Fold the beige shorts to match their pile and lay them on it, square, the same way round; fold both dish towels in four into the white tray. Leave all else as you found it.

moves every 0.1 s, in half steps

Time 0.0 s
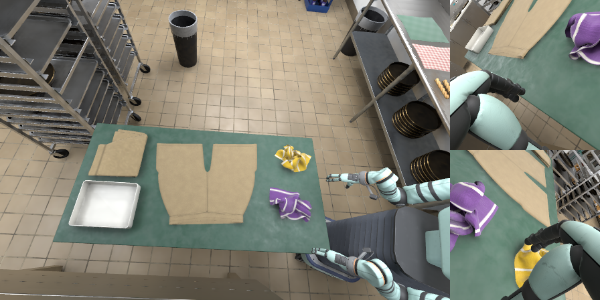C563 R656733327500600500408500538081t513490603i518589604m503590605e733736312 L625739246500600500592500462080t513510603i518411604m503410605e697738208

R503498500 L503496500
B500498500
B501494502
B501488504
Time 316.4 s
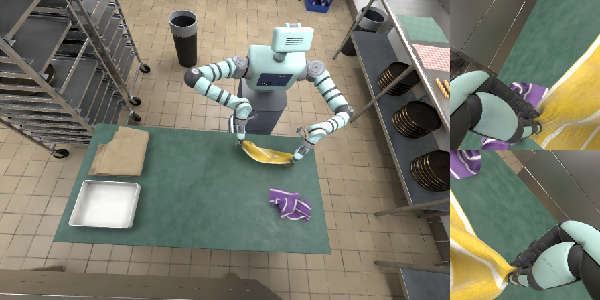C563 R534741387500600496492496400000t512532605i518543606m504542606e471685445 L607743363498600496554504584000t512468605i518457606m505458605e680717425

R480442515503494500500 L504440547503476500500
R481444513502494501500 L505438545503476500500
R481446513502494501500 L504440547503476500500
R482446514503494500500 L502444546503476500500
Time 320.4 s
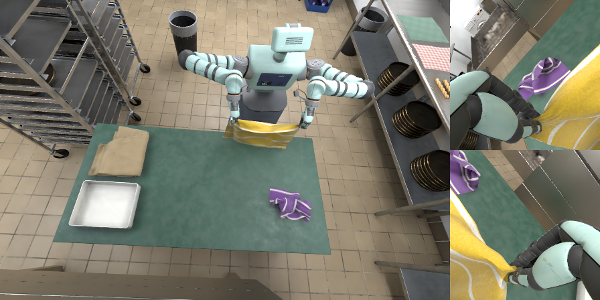C563 R523707397500600500505500400000t512532605i518543606m504542606e463676465 L609707394500600500503500600000t513468605i518457606m505458605e683677432

hold
hold
hold
hold
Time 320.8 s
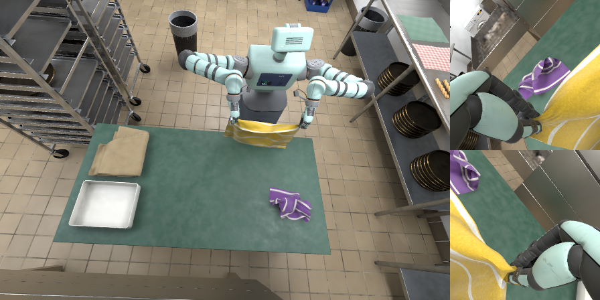C563 R523707397500600500505500400000t512532605i518543606m504542606e463676465 L609707394500600500503500600000t513468605i518457606m505458605e683677432

hold
hold
hold
hold
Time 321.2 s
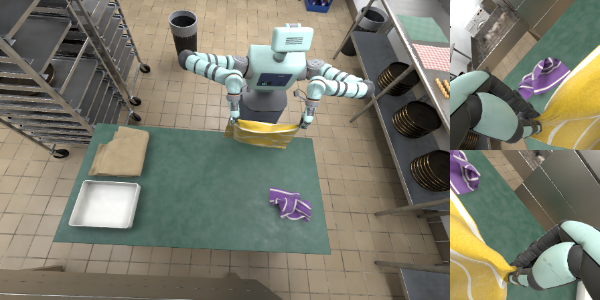C563 R523707397500600500505500400000t512532605i518543606m504542606e463676465 L609707394500600500503500600000t513468605i518457606m505458605e683677432

hold
hold
hold
hold
hold
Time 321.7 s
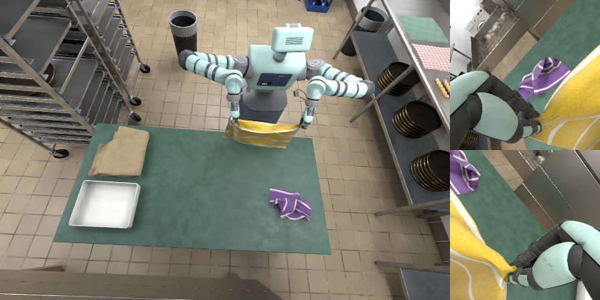C563 R523707397500600500505500400000t512532605i518543606m504542606e463676465 L609707394500600500503500600000t513468605i518457606m505458605e683677432

hold
hold
hold
hold
hold
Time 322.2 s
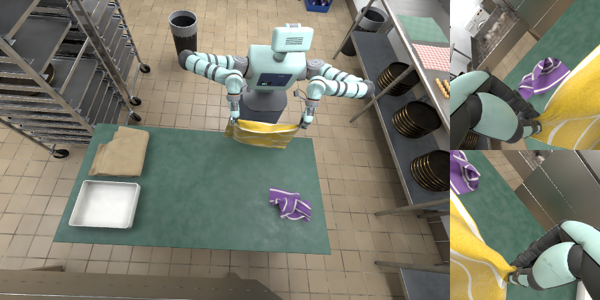C563 R523707397500600500505500400000t512532605i518543606m504542606e463676465 L609707394500600500503500600000t513468605i518457606m505458605e683677432

hold
R500494493 L503496492
R498494482 L503494482
R497494476 L503494475
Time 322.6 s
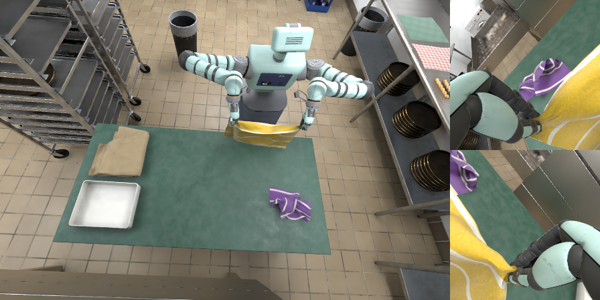C563 R523707394500600500505500400000t512532605i518543606m504542606e463676464 L609707392500600500503500600000t513468605i518457606m505458605e682677431

R497494476498500499500 L503494475
R499494474 L503494475
R499492474 L503494475499500502500
R497494476 L503494475
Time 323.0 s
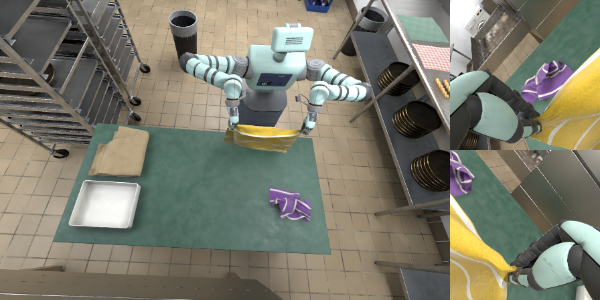C563 R522706388500600500505500400000t512532605i518543606m504542606e465676460 L610706385500600500503500600000t513468605i518457606m505458605e681679430

R499496474e509496484 L501494474
R498496472 L503496472
R498494472 L504496471
R498496472 L504496471
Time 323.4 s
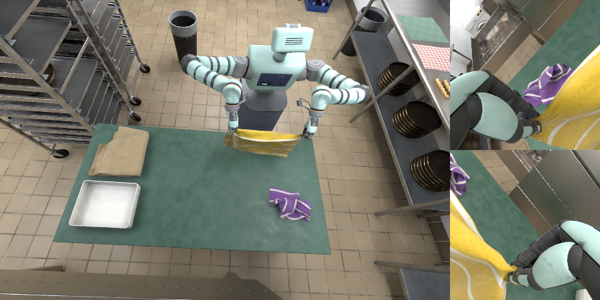C563 R521706382500600500505500400000t512532605i518543606m504542606e467675457 L610706379500600500503500600000t513468605i518457606m505458605e679681428

R496496470 L504496471
R498496469 L502496470
R498496469 L502498467
R498498464 L503498465
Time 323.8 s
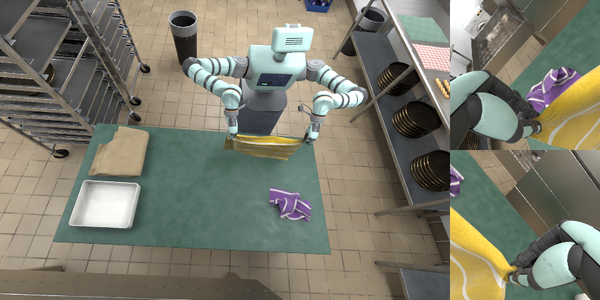C563 R520706374500600500505500400000t512532605i518543606m504542606e469676452 L610706371500600500503500600000t513468605i518457606m505458605e676683426

R497498459 L503498461e477520484
R499500457 L501500457
R499500457 L501502457
R496502460 L502504460
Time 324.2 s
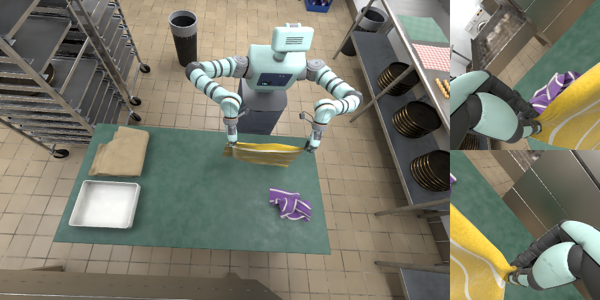C563 R520706365500600500506500400000t512532605i518543606m504542606e473676446 L610707362500600501503499600000t513468605i518457606m505458605e672686423

R497502463 L504502463
R498504472 L503502472
R501506481 L501506481
R501512491 L501514491
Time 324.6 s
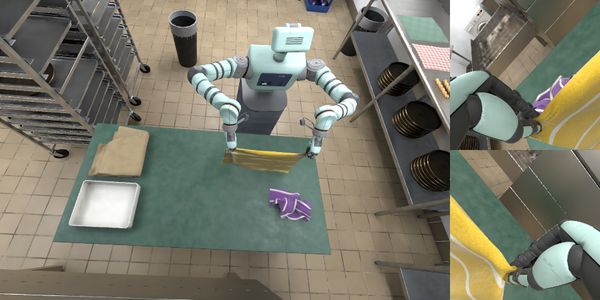C563 R519709357500600500505500400000t512532605i518543606m504542606e476678442 L610709354500600500503500600000t513468605i518457606m505458605e668688421

R500520500 L503520500
R502530504 L503530502
R502538504 L502538504
R503536507 L501538508
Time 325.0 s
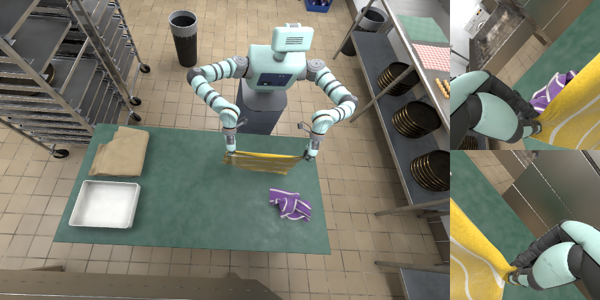C563 R519716357500600500505500400000t512532605i518543606m504542606e475680442 L611717354500600500503500600000t513468605i518457606m505458605e669692421

R502532514 L501532516
R501528523 L503528524
R501526533 L502526531
R502524536 L503526534
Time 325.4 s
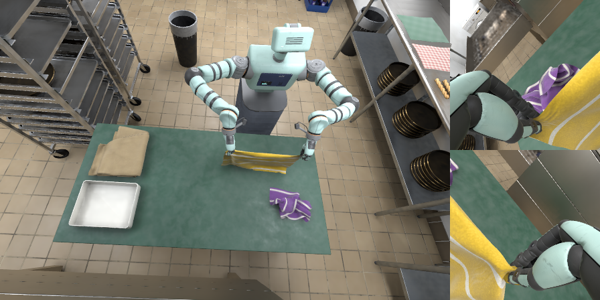C563 R519723362500600499505499400000t512532605i518543606m504542606e472683444 L611724359500600500503500600000t513468605i518457606m505458605e673696422

R503524534 L503524534
R504524532 L504524532
R502522531 L502524531
R502522531 L502522531
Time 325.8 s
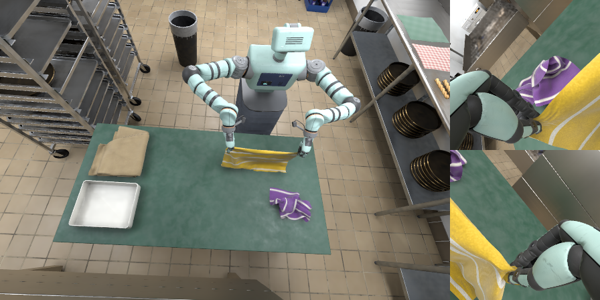C563 R519729368500600499505499400000t512532605i518543606m504542606e468684449 L611729365500600500503500600000t513468605i518457606m505458605e678698423

R502522531 L502522531
R502520531 L502522531
R502520531 L502522531
R502520531 L502520531
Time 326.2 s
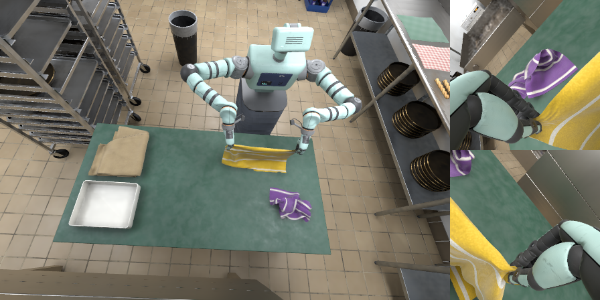C563 R519735376500600499505499400000t512532605i518543606m504542606e466685452 L611735373500600500503500600000t513468605i518457606m505458605e681700425

R502520531 L502520531
R501520530 L502520531
R502520528 L502520531
R504518530 L504518530
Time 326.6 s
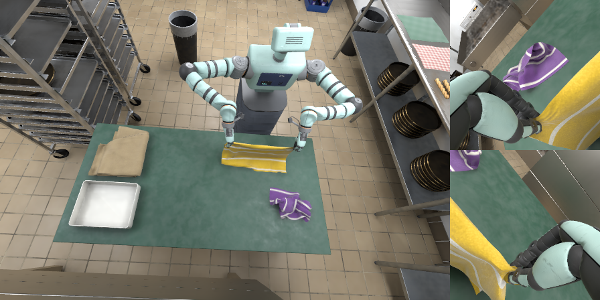C563 R520740382500600499505499400000t512532605i518543606m504542606e463686455 L611740379500600500503500600000t513468605i518457606m505458605e683702426

R502518528 L502518528
R502518528 L502518528
R502518528 L502518528
R502516528 L503516527
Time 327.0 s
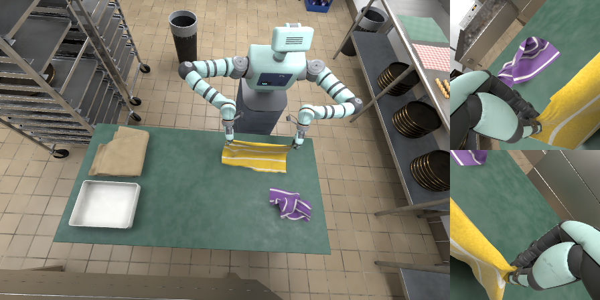C563 R520744387500600499505499400000t512532605i518543606m504542606e462687458 L611744384500600500503500600000t513468605i518457606m505458605e685704427

R503514527 L503516527
R503516527 L501516526
R501516526 L501516526
R501514523 L503516524
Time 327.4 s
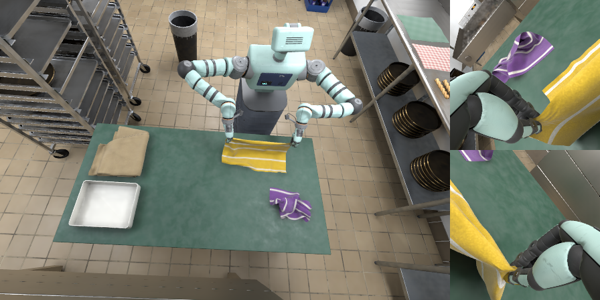C563 R520749393500600499505499400000t512532605i518543606m504542606e461687461 L612749390500600500503500600000t513468605i518457606m505458605e686705428

R503514524 L503514524
R503514524 L503512524
R501512523 L503512524
R501512523 L501514523
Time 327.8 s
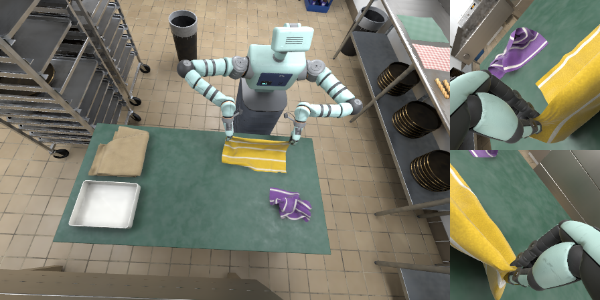C563 R520752398500600500505500400000t512532605i518543606m504542606e460688463 L612752395500600500503500600000t513468605i518457606m505458605e687707429

R502510521 L500512520
R502506514 L501504513
hold
L500498503
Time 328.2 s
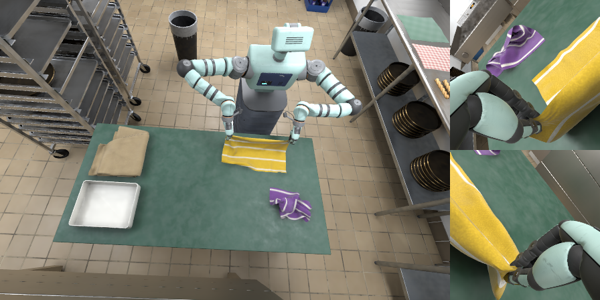C563 R520754400500600500505500400000t512532605i518543606m504542606e459688464 L612754397500600500503500600000t513468605i518457606m505458605e688708429

hold
hold
hold
R501488491500498500500 L501488491
R501480481 L501480481
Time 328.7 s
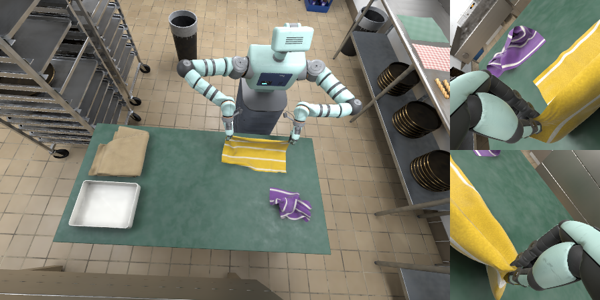C563 R520753398500600500506500400000t512532605i518543606m504542606e459688463 L612753395500600500503500600000t513468605i518457606m505458605e687707429

R500476476500498500500e509488487 L502476477
R500472473e510488485 L501474474
R499468470500498500500 L499470470
R499464467 L499466467
